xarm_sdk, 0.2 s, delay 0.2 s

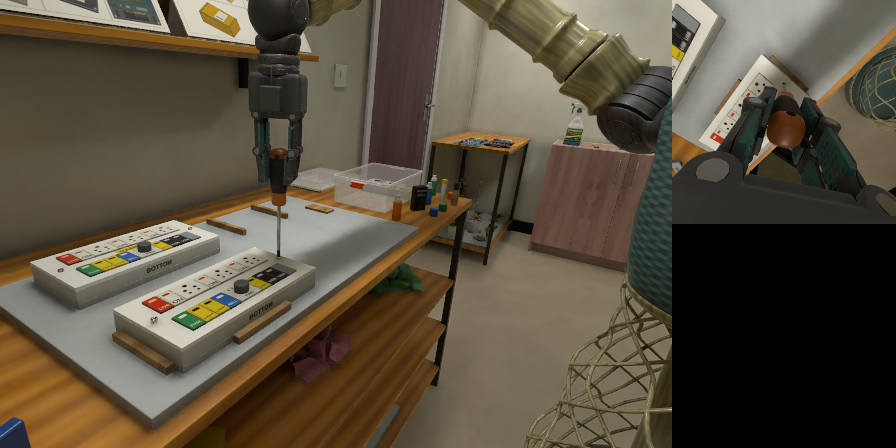R 761 -257 995, 0 0 -100, -92 39 0, 28. Base. Camera 841 388 1138, -26 -91 -34, -97 25 5
arm.set_servo_cartesian([760.6, -257.2, 995.2, 179.9, 0.2, -112.7])
arm.set_gripper_position(216)
base.move(0.0, 0.0, 0.0)

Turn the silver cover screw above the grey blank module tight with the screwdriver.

arm.set_servo_cartesian([760.3, -258.0, 1000.7, 179.8, 0.1, -99.5])
arm.set_gripper_position(149)
